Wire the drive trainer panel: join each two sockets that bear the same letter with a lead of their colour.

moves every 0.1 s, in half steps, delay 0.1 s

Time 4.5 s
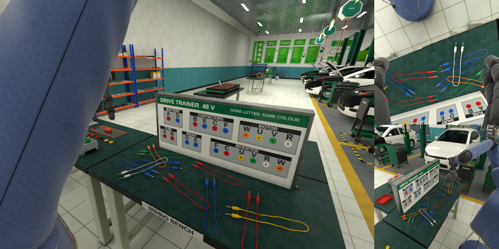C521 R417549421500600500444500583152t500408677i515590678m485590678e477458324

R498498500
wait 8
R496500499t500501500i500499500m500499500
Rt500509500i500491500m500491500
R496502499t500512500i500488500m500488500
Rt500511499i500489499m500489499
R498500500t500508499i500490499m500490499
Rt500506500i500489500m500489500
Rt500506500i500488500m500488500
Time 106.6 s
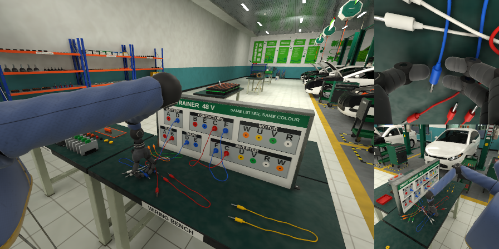C521 R440661462515598489561500579017t500480659i515520660m485519660e481524393

R496506499t500503500i500495500m500495500
R496506497t500503500i500496501m500495500
Rt500504500i500496501m500495500
Rt500502499i500500501m500498499
Rt500510494i500493498m500492496
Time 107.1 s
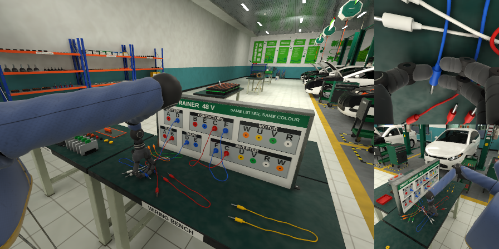C521 R441661462515598489561499579008t500483659i515513659m485513661e481524393

Rt500517489i500487494m500486492
Rt500519487i500485492m500483490
Ri500485493
R496500499
R496492501
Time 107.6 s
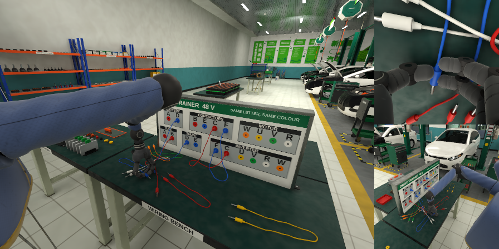C521 R441661462515598489561499579005t500485658i515512658m485513660e481524393

R497482504500500500500t500519488
R499470504t500518489i500487493m500484491e498480498
R502462500500496500500t500515491i500489495m500486493e502472492
R513454498500488500500t500514492i500490495m500487493e505464485
R529448498500476500500
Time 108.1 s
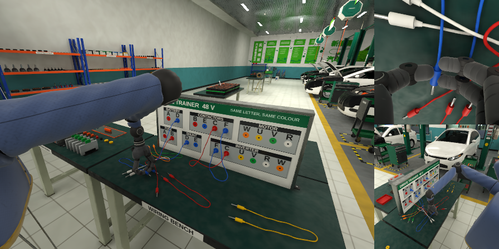C521 R441656463514598490560499580005t500485658i515512659m485512660e481520392

R551448498500456502500i500489495
R569452501500440502500t500515491i500488494m500486493
R584460510500430502500t500517489i500487493m500484491e522450451
R588468519502424502500t500519487i500485491m500482490e519456455
R588474528502422502500e519466457
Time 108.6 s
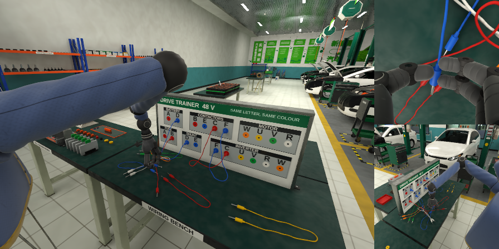C521 R456644463516599497520500598005t500485659i515512659m485512660e485506381

R587478533500422502500e513474466
R586480537500424502500t500520487i500485492e509482477
R586482541500422500500e505486485
R583484547500422500500e499490496
R581486553500420502500e492496509
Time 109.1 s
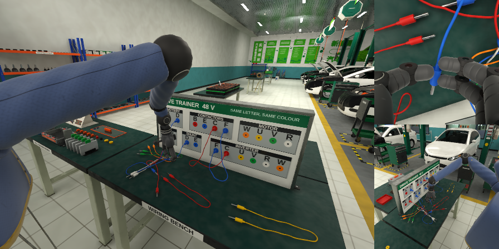C521 R483638474512599508443500582005t500485659i515512659m485512661e488498374

R580486559500428500500e497518514
R574488561500440500500e502544521
R560492557500460500500e503558525
R545494550502482498500
R530496536
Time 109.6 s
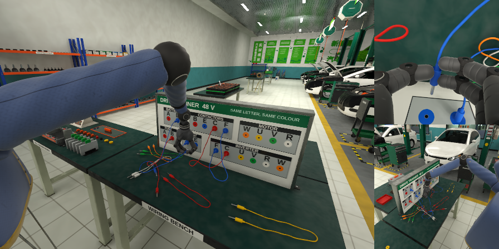C521 R502636488505599511410499543005t500485659i515512659m485512661e487504378

R515494525t500519488
R506496513500500498500t500517489i500487493m500484491
R501498504t500514491i500489494m500486492
hold
hold
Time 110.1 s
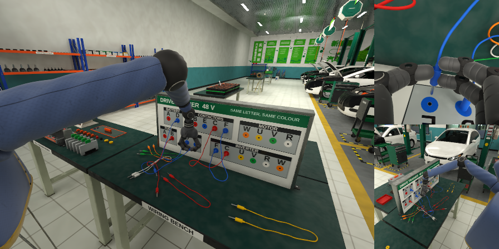C521 R507635495505599512409500541005t500485659i515512659m485512661e485507382

hold
hold
R500496508502500498500
R505494517
R509494524502500498500
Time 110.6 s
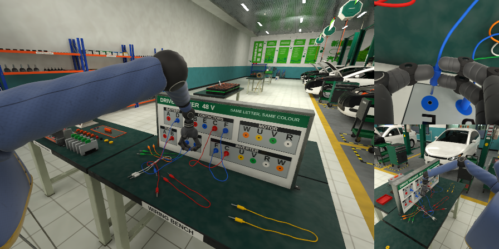C521 R507635496506599513409500541005t500485659i515512659m485512661e485507382

R509496526502500498500
R508500522502500498500
R507502518
R509500518
R510496520
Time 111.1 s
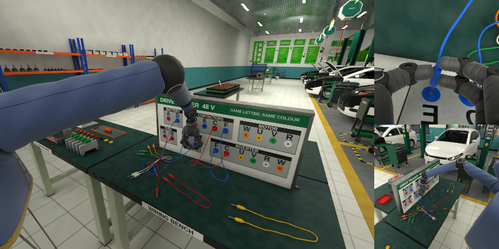C521 R511636502506599514409500541005t500485659i515512660m485512661e482511387

R510496522
R509496524t500516490i500488494m500485492
R511496525500500498500t500517489i500486493m500484491e484534529
R511496525t500519488i500485492m500482490e486540528
R510498522t500520486i500484491
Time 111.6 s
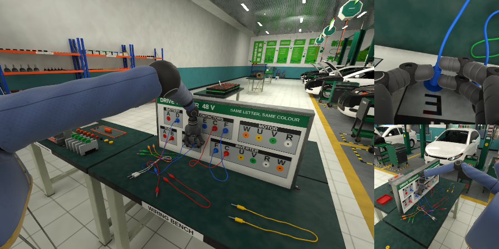C521 R514635507507599514409500541005t500485659i515512660m485512661e480514392

R510496520m500482489
R510496520
R510496520
hold
hold
